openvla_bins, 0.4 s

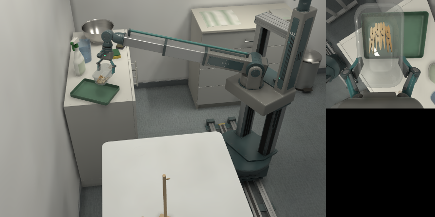R -365 -237 2252, -11 92 36, -94 -21 26, 89. Base. Camera 1388, 0 -77 -64

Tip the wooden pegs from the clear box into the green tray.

101 104 151 177 112 99 223 128 128 128
